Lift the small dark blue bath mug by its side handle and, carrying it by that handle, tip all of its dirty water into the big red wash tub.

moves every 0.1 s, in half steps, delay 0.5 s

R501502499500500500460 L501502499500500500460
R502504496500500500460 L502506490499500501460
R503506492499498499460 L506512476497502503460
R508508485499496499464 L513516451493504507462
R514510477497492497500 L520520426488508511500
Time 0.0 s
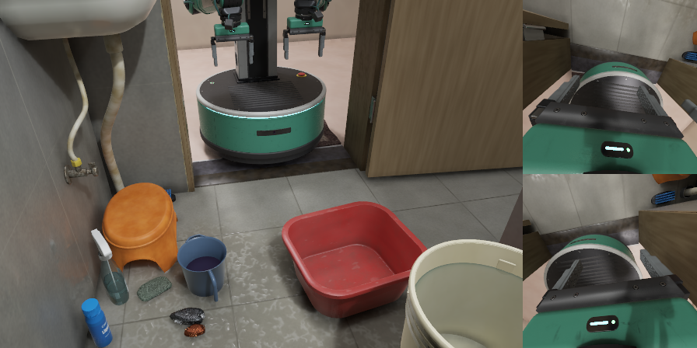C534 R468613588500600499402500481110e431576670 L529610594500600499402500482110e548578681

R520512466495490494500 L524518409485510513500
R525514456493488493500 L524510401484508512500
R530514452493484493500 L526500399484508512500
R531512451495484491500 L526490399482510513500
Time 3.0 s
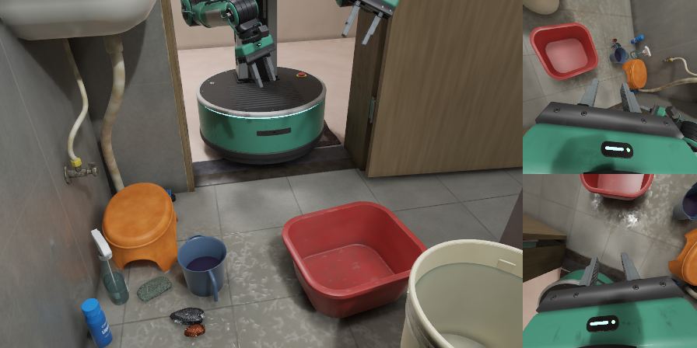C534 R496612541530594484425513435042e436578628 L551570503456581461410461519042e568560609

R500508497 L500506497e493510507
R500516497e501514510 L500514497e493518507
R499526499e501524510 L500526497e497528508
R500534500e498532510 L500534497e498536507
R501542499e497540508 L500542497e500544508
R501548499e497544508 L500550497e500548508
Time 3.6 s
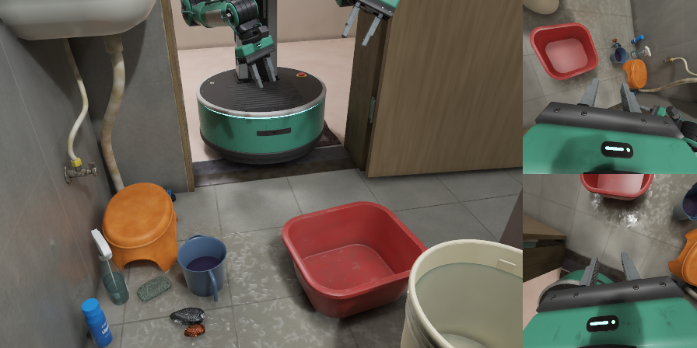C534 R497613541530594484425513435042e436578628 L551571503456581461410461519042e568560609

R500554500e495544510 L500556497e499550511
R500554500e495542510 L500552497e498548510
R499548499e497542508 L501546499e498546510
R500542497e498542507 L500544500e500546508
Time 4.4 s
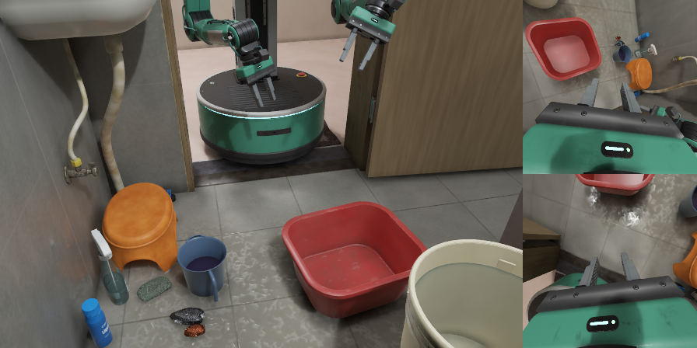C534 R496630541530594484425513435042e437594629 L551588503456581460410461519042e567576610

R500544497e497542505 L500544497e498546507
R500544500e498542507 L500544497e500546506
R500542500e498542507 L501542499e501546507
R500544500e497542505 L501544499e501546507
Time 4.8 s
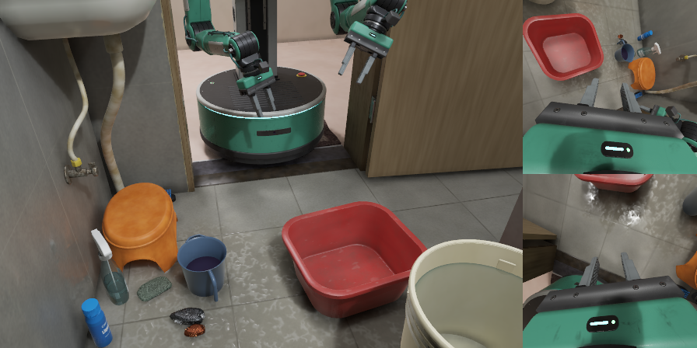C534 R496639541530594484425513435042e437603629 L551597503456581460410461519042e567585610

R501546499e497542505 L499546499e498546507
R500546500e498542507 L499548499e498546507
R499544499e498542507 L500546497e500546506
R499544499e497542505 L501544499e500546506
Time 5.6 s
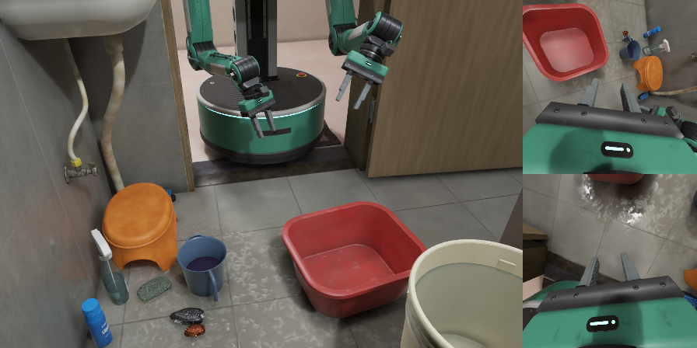C534 R496658541530594484425513435042e437621629 L551616503456581460410461519042e567604610

R500544500e498542504 L501546499e500546506
R499540499e498542504 L500542500e500544506
R499536499e500542503 L499534499e500542503
R501526499e500534503 L500524497e500534500
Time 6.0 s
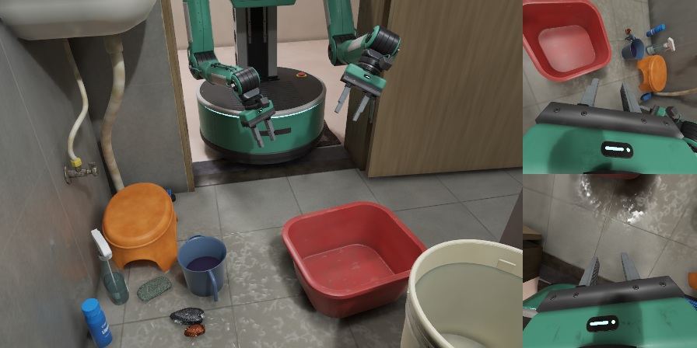C534 R497665541530594484425513435042e437628629 L551623503456581460410461519042e567611610

R501516499e500518503 L500516497e500520503
hold
hold
L500506500500500500500
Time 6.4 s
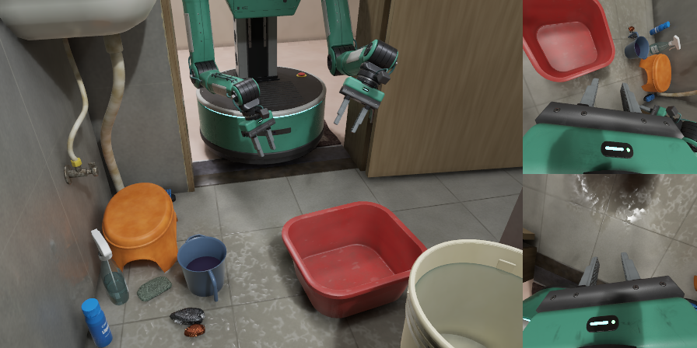C534 R496675541530594484425513435042e437640629 L551633503456581460410461519042e567622610

hold
hold
R499504499
R494502487499500501500
R481498461497502505500e507498483
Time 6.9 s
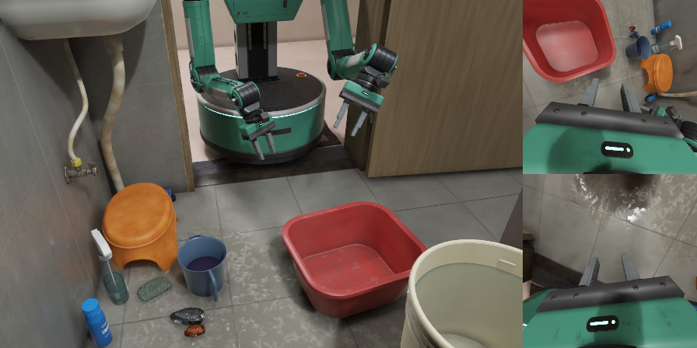C534 R497676541530594484425513435042e437642629 L551634503456581460410461519042e567624610

R467494430492502509500e515494468
R456488405489502512500e520490453
R441480386488502513500e523484439
R429470373488502516500e527476428
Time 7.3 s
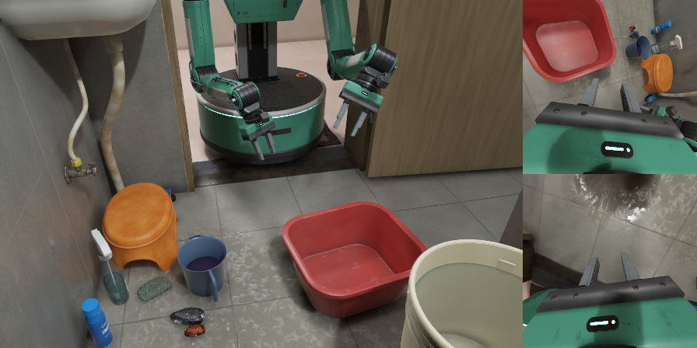C534 R496676540530594484425513435042e436642628 L551634503456581460410461519042e567624610

R421462367489502518500e532468418
R420456368492502518500e535462413
R424450375495500515500e536454411
R429446387496498514500e538446413
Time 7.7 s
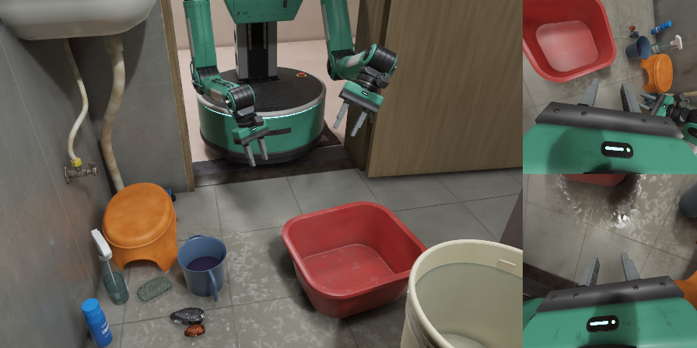C534 R488673524523595478423504436042e440640621 L551634503456581460410461519042e567624610

R439446399498494513500e537442419
R452448414501492510500e536438423
R467450427504490507500e532438431
R481454442504488504500e529440442
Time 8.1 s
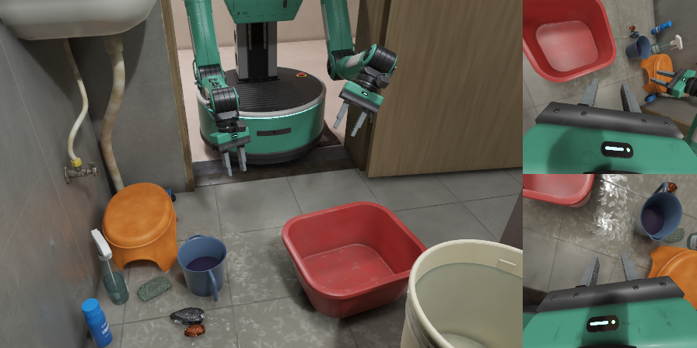C534 R469662493510595472423489437042e448630597 L551634503456581460410461519042e567624610

R490460453504488502500e527446455
R498468464503490500500e523456466
R504476475501492501500e520468477
R504484483501494501500e513478488
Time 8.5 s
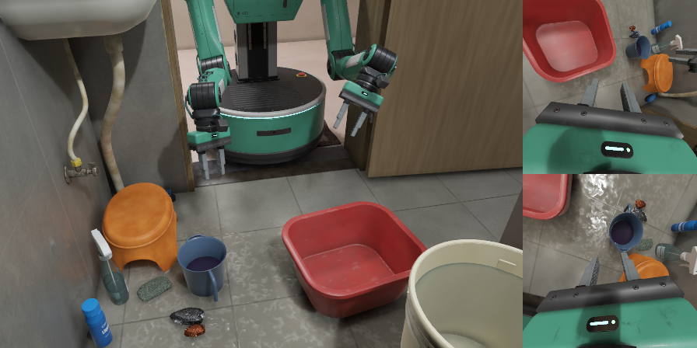C534 R458650474506596473428485432042e455616579 L551634503456581460410461519042e567624610

R502494490e509490495
hold
hold
hold
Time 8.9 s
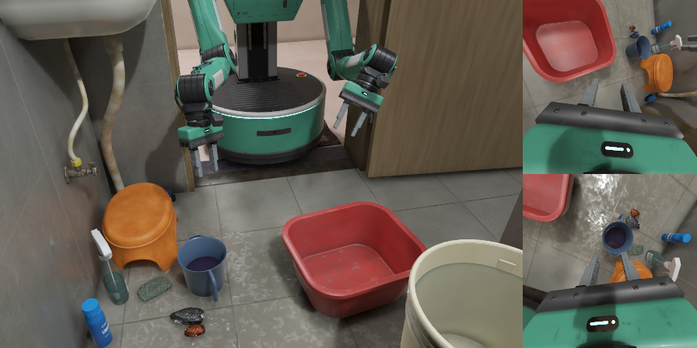C534 R457642466507597476434486426042e459605570 L551634503456581460410461519042e567624610

hold
R500506497 L500506497
R500514497e504514504 L500514497e500512503
R499524499e504526504 L501524499e500524503
R500536500e504538504 L500536500e500536503
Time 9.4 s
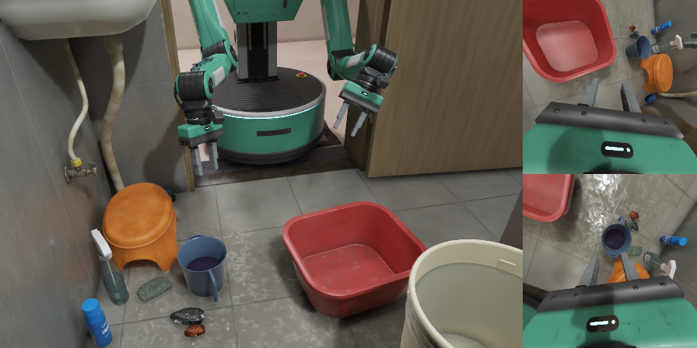C534 R457641465507597476435487425042e460604569 L551634503456581460410461519042e567624610

R501544499e504544504 L500544500e498542504
R500554497e503546506 L500554497e500546506
R500554497e501546504 L500554497e500546506
R499548499e501546504 L500548500e501544504
R500544500e504544504 L500544500e500542503
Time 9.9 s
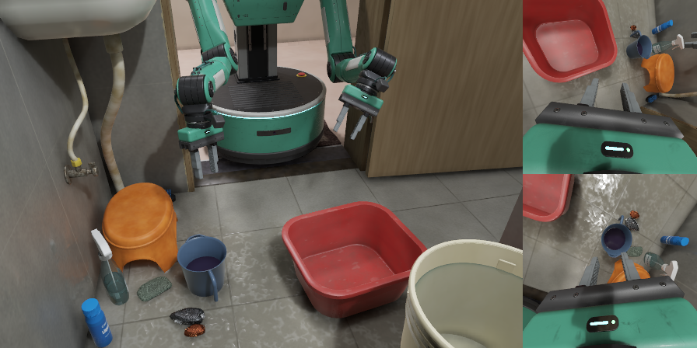C534 R457644465507597476435486425042e460606569 L551637503456581460410461519042e567626610

R500544500e504542504 L501544499e500542503
R501544499e504542504 L500542497e500542503
R500544497e503542503 L500542497e500542503
R500542497e503542503 L500540500e500542503
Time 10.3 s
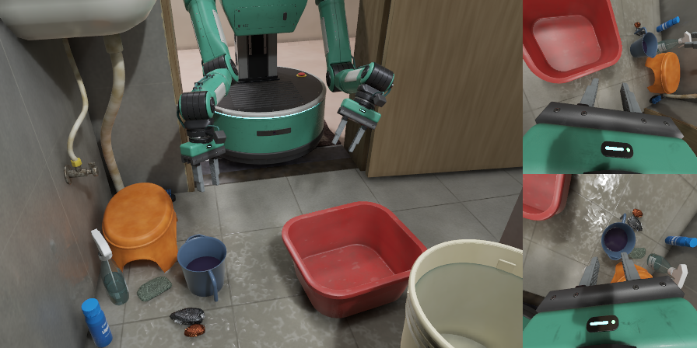C534 R457656465507597476435487425042e459618569 L551649503456581460410461519042e567638610

R499542499e503542503 L500544500e500542503
R500544500e504542504 L501546499e500542503
R500544500e504542504 L501542499e501540501
R501542499e504540502 L499540499e500540500
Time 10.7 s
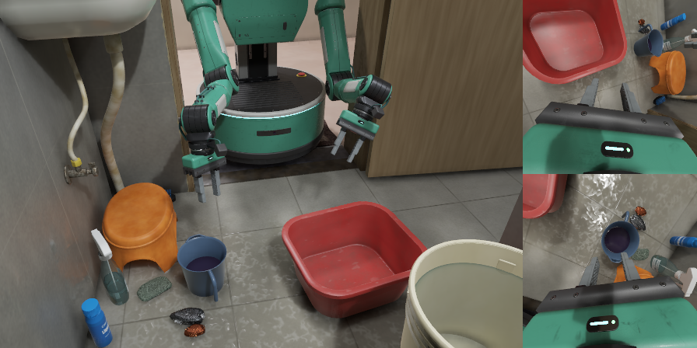C534 R457665465507597476435486425042e459626569 L551658503456581460410461519042e567647610

R500544497e503542503 L499542499e499542501
R500544497e503542503 L500546500e500542503
R500542500e503542503 L501542499e501542501
R500542500e504542502 L501542499e500540500
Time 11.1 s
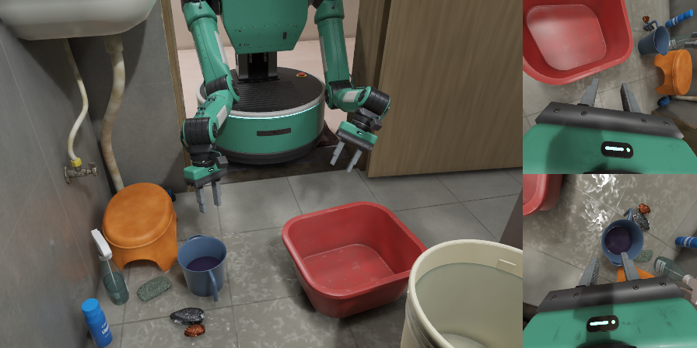C534 R457674465507597476435486425042e459635569 L551667503456581460410461519042e567656611

R500542500e504542502 L500542500e500540500
R500536497e504540502 L499536499e500540500
R501526499e506532500 L500524497e500532497
L500512500e501516499
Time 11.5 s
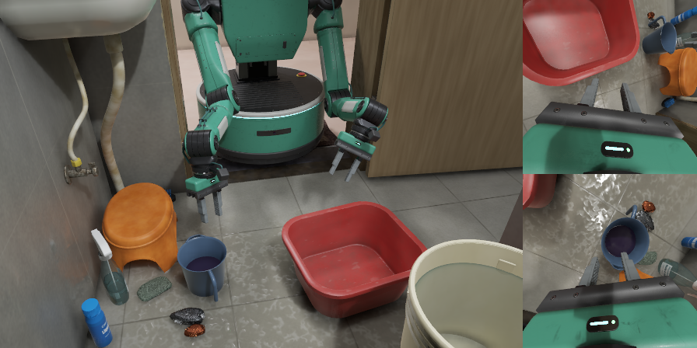C534 R457682465507597476435486425042e459644569 L551676503456581460410461519042e567664611

Le501504501
hold
hold
hold
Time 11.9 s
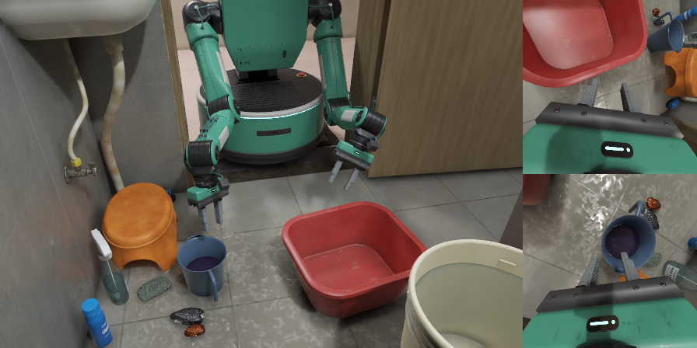C534 R457689465507597476435487425042e460652569 L551682502456581460410461519042e567672610

R505514506500498500500
R513526512500496500500
R515548505
R510564494
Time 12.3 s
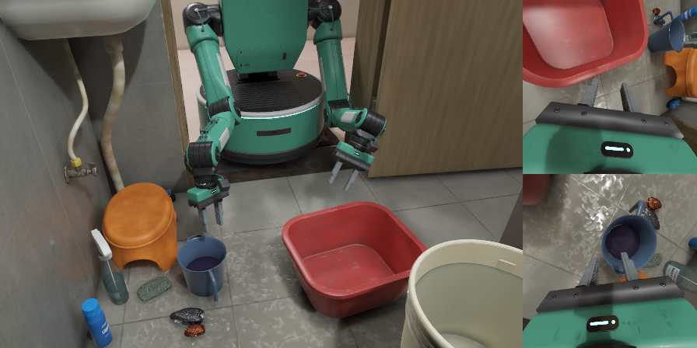C534 R457689465507597476435486425042e460652569 L551682503456581460410461519042e567673610

R506568489
R505562488
R503552489
R502542490
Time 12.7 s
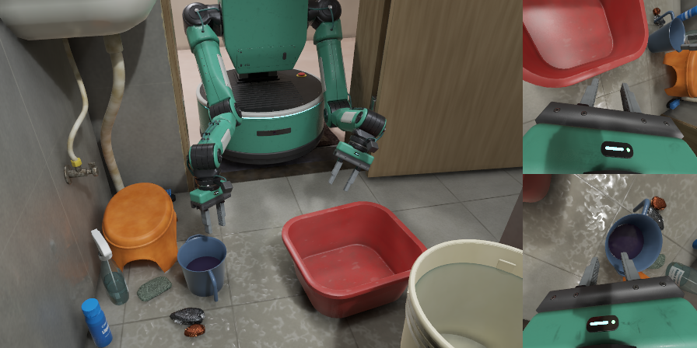C534 R459693467507597476436486424042e461654570 L551683503456581460410461519042e567673610

R503532492
R503526495
hold
R499508499
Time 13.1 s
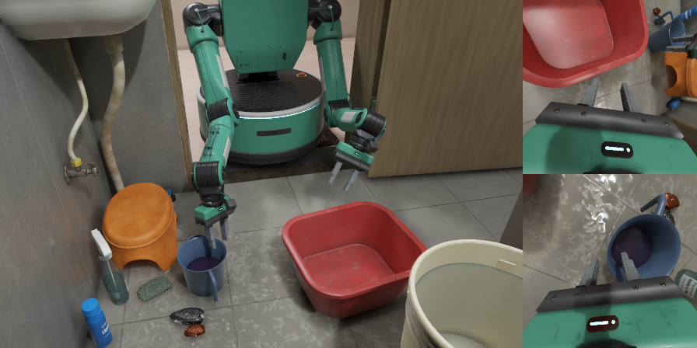C534 R460707464507597476436486424042e458654569 L551683503456581460410461519042e567673610

hold
hold
R501504499503500500495
hold
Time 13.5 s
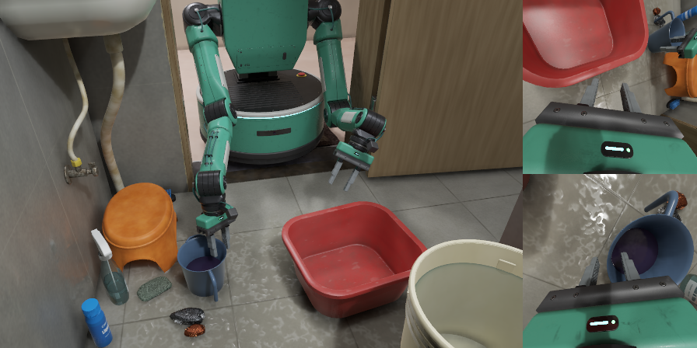C534 R461712463507597476436486424042e456653568 L551683503456581460410461519042e567673610

R500504497500500500495
hold
R500504500500500500495
hold
R500504497500500500495
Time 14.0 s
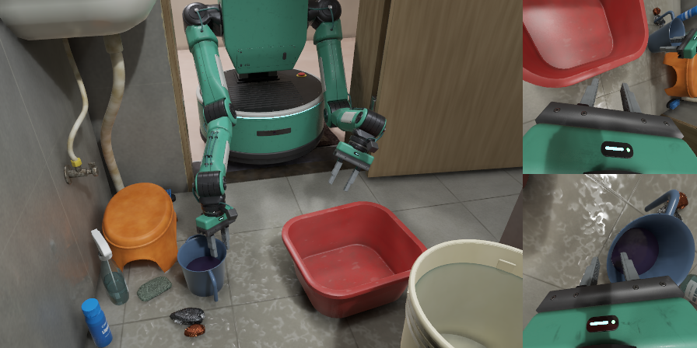C534 R461712463507597477436487424037e456653568 L551683503456581460410461519042e567673610

R500504497
R500504497500500500495
hold
R500504500500500500495
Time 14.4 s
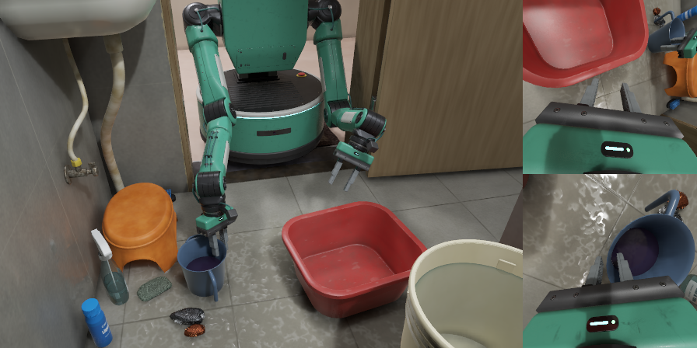C534 R461712463508597477436487424027e456653568 L551683503456581460410461519042e567673610

hold
R501504499500500500497
hold
R501506499500500500497
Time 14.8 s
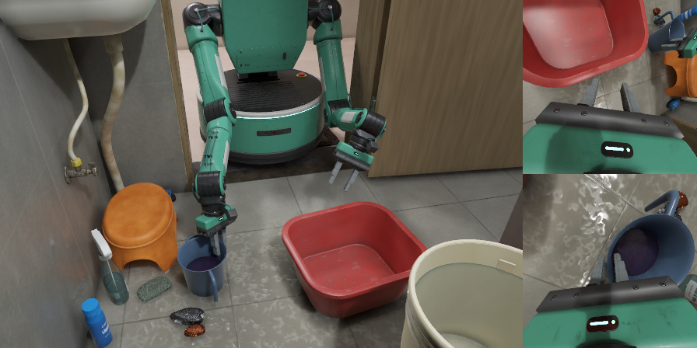C534 R461712463508597477436487424017e456653568 L551683503456581460410461519042e567673610

hold
hold
R503510503504500499500
R507510505504504499500
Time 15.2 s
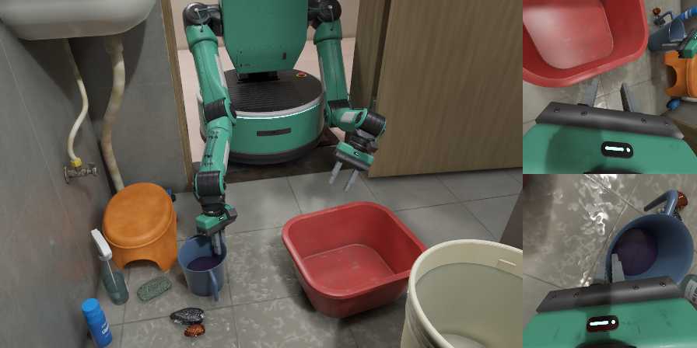C534 R461712463508597477436487424008e456653568 L551683503456581460410461519042e567673610

R511508509504510496500
R516508512504514496500
R522508515504520499500
R527508521504524499500
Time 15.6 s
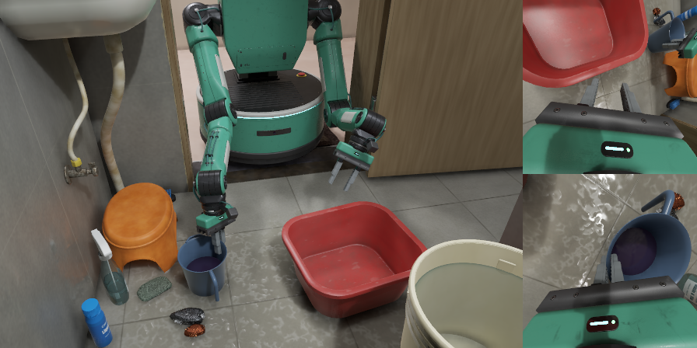C534 R460711463506597475436485425006e457654569 L551683503456581460410461519042e567673610

R531508526504530496500
R537506526504534496500
R541506528503536497500
R544506528503538497500e528510526
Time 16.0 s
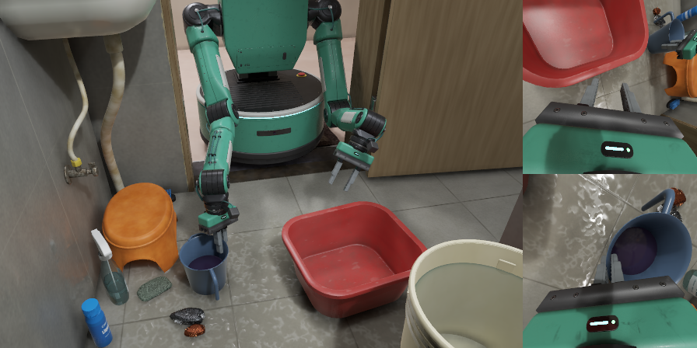C534 R463712465504597474430485430006e460655571 L551683503456581460410461519042e567673610

R545506529502538496500e514516522
R545506529502536496500e507516520
R548506530502536496500e505514517
R548506530502538496500e505512514
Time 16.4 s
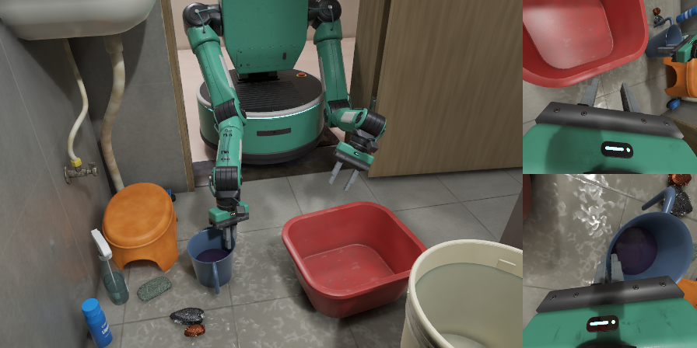C534 R470712470498597474416485449006e467658577 L551683503456581460410461519042e567673610

R548506532502538496500e505510514
R551506533502536496500e504508513
R551506533502536496500e504506510
R552506534500538494500e505504509
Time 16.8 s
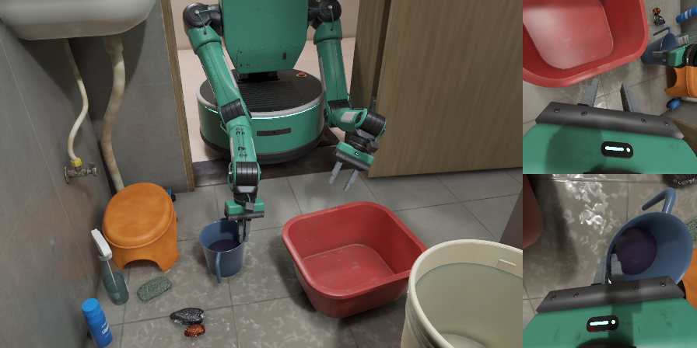C534 R479712476491597476405485474006e469660581 L551683503456581460410461519042e567673610

R552504534499538496500e507502507
R552504534500536497500e507500505
R546506531500532497500e507500505
R540506526499526496500e505502506
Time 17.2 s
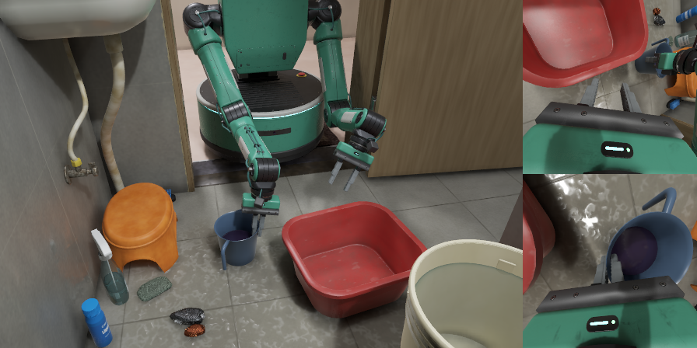C534 R490712483485597479401485502006e470662582 L551683503456581460410461519042e567673610

R531506520499520496500e501504504
R526506517499516496500e497504503
R518506511499512496500e494504503
R511506506500508497500e494506503
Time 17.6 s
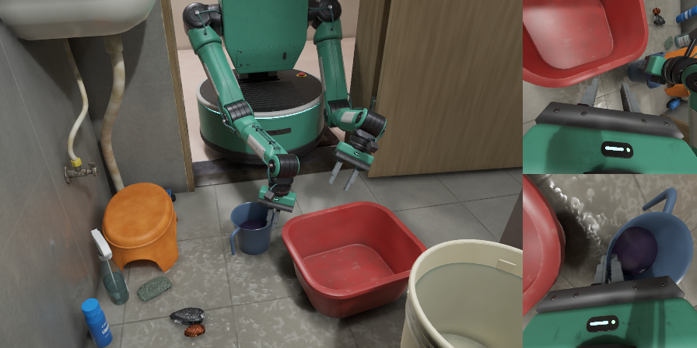C534 R501712491480597484405485529006e472661582 L551683503456581460410461519042e567673610

R505506503500504497500e496508504
hold
hold
hold
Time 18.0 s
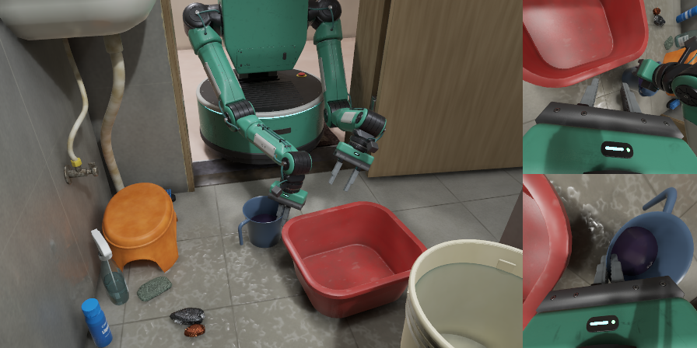C534 R507712496478597487411486542006e472660582 L551683503456581460410461519042e567673610

R500506497499500496526
hold
hold
R501504499
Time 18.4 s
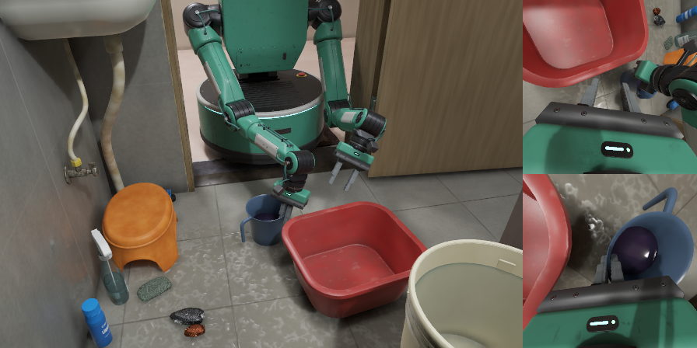C534 R508712496478597488412485544006e472660582 L551683503456581460410461519042e567673610

R501502499500500500500
hold
R503498500
R506484500
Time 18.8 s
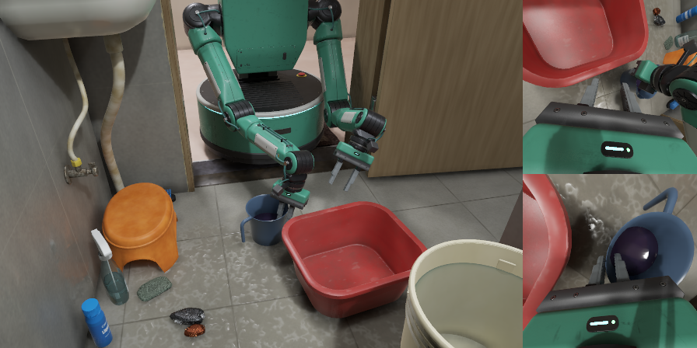C534 R508713496479597488411487544032e472660582 L551683503456581460410461519042e567673610

R507466499
R508444491
R505430479 L499504499
R501428459497500494500 L493504498499502496500
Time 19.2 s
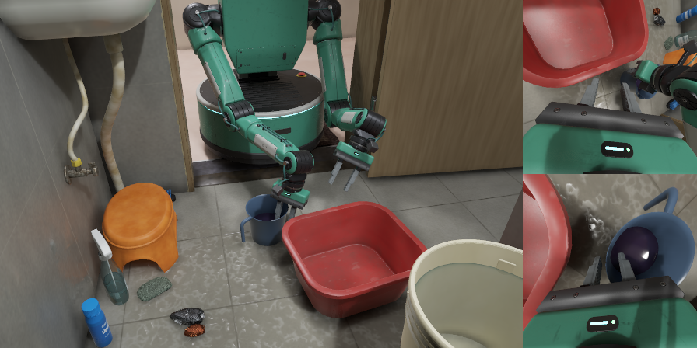C534 R508712496479597487411487544032e472660582 L551683503456581460410461519042e567673610

R493436442495500488500 L482502498498504491500
R484448428492500483500 L459502496498510483500
R479460422491500478500 L439504495498516477500
R473470419490498477500 L424506493496520474500
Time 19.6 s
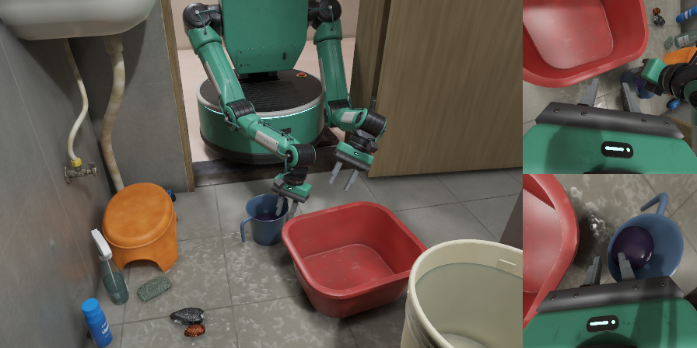C534 R509704496479597487411487544032e473659581 L551683503456581460410461519042e567673610

R469476418489498475500 L414508491493522474500
R463480420489498475500 L407508489490526477500
R459482421489500475500 L403512487491528481500
R456484424490500477500 L400518484490528485500
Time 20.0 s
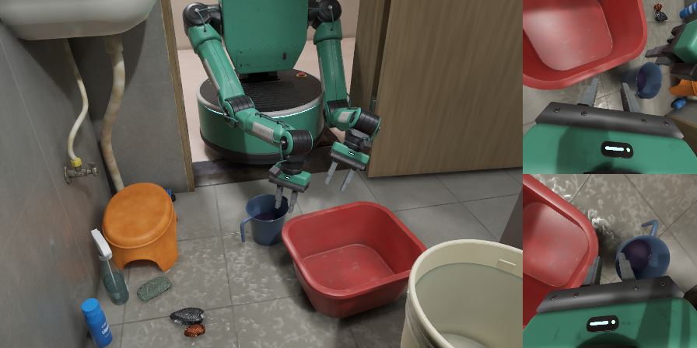C534 R507688482489598483411498545032e471650571 L544682502462584461408470525042e565672609

R450484426490498480500 L397518484489528491500
R444482432491498481500 L397520484489528497500
R440482439492500483500 L398524481487530501500
R436482447494500487500 L398528481486530505500
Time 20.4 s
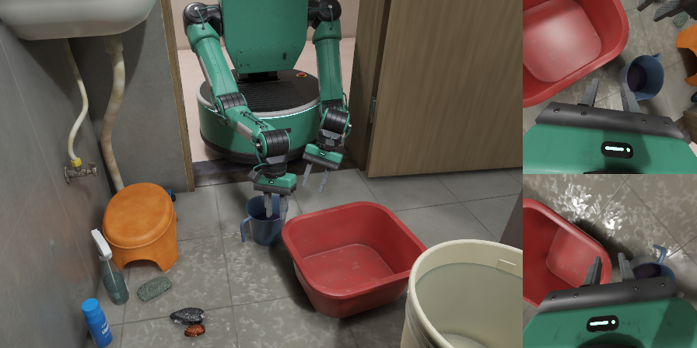C534 R500682465507596475411518543032e464643563 L525684501471588462410489543042e559670605

R439482455495500491500 L403526482488528508500e478482482
R453486472 L426522486491522508500e491482481
R473492484 L454516490494514508500
R488498492 L478510496497508505500
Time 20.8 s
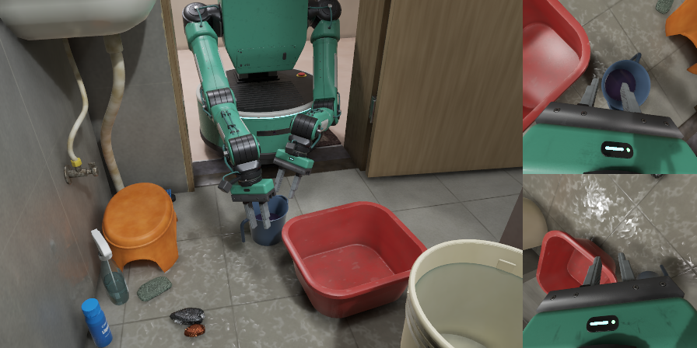C534 R488677450522592468415534540032e455635556 L503687497468586461421498562042e550667601

hold
R500506497
L501504499
hold
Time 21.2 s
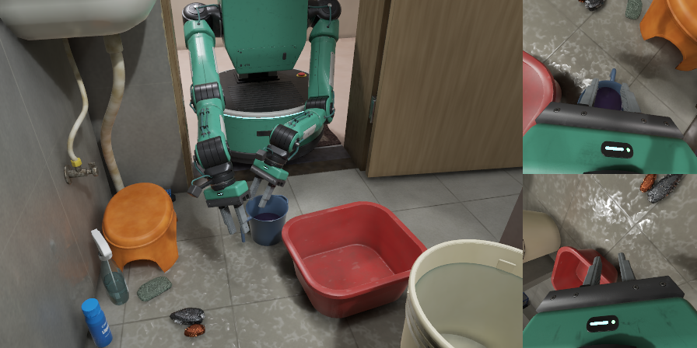C534 R476673443528590466417540539032e449630552 L484692494457582462435501576042e546663598

hold
Le526494490
Le548484479
L500502497e555478475
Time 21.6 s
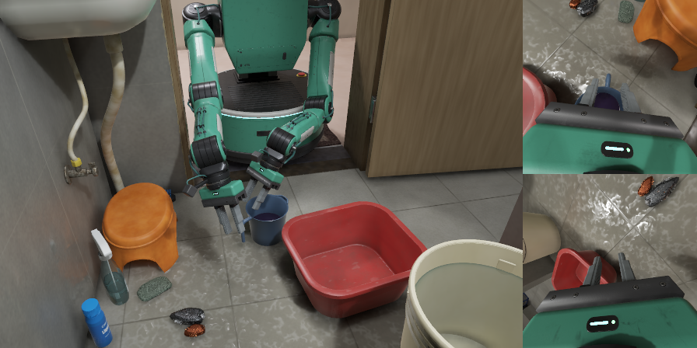C534 R475673442527590466417540539032e449629552 L482693494455581462436501577042e546663598

R500504497 L499502499e552474475
Le552470475
Le551464473
Le545462473
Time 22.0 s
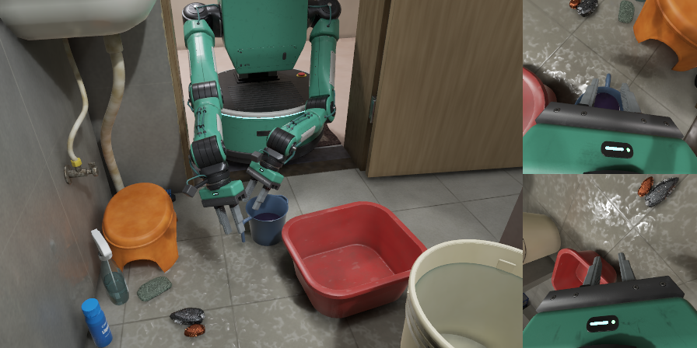C534 R475673442527590466417540539032e449629552 L483693494455581462436501577042e550661596

L497512497e525472480
L495526494
L488544489503500500500
L481560482504500499500
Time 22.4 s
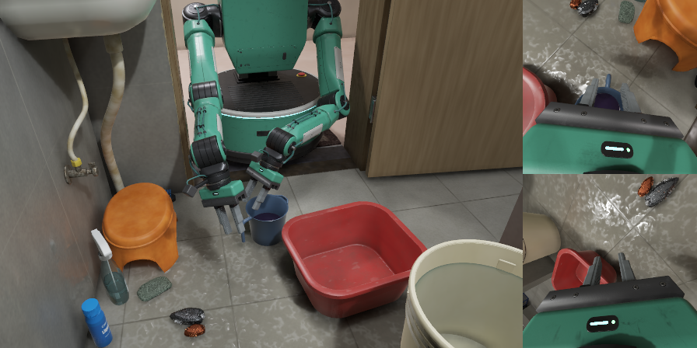C534 R475673442527590466417540539032e449629552 L482693494455581462436501577042e561655590

L479566479
L479560479501500499500e454484487
L481548482e460482488
L483538483e461484492
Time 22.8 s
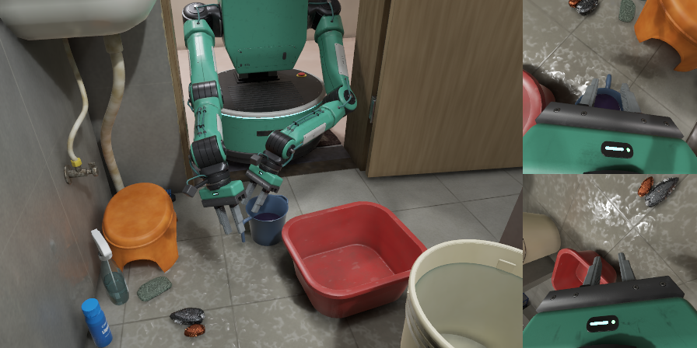C534 R475673442527590466417540539032e449629552 L481698493455581463436500577042e561652587

L485532486
L488524489
L493516493
hold
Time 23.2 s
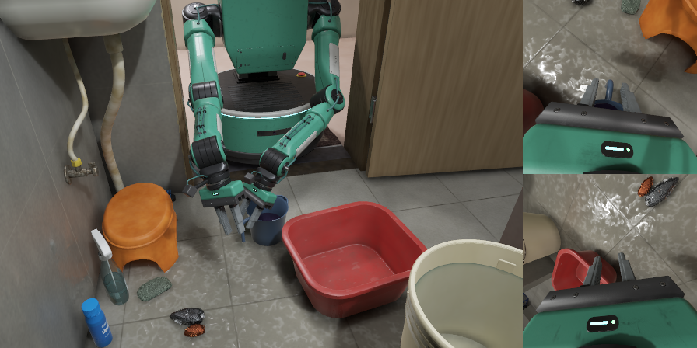C534 R475673442527590466417540539032e449629552 L477710489456582464436499577042e549649585

hold
hold
L500504497500500500460
L499504499500500500460
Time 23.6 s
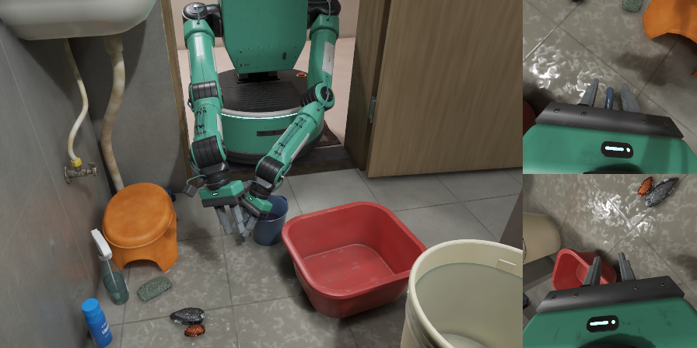C534 R475673442527590466417540539032e449629552 L474715487456582464436500577042e542646584

L499504499500500500466
hold
hold
L500498497
L500490497
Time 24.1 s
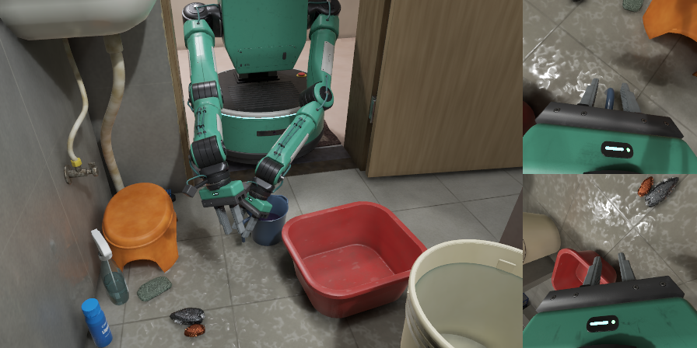C534 R475673442527590466417540539032e449629552 L474715487456582464436500577034e541646584

L500470497
L500452497
L501430499
L500416500
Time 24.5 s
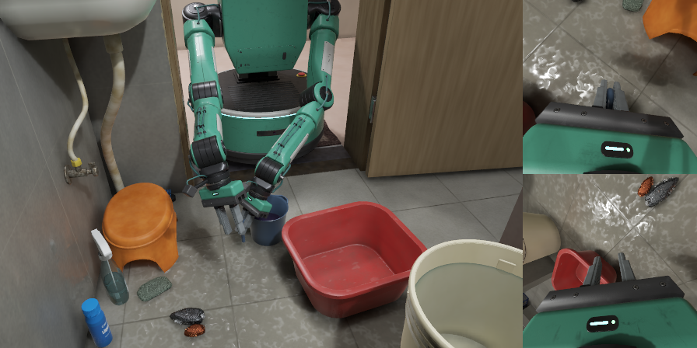C534 R475673442527590466417540539032e449629552 L474714487456582463436500577011e542646584

L501414499
L501420499
L501438499
L500460500
